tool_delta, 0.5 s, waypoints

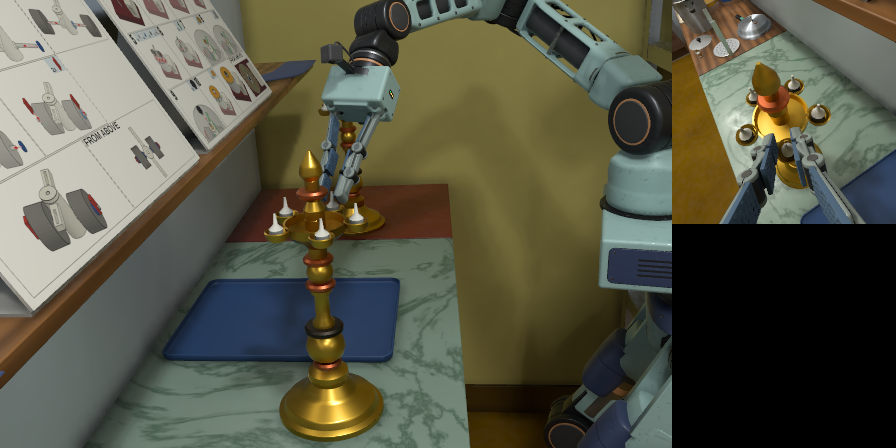R -25 300 940, -32 71 -63, -89 -1 45, 19. Base. Camera 630, -3 36 93, 100 7 0

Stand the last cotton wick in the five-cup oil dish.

R486498453499500500522 B500500500
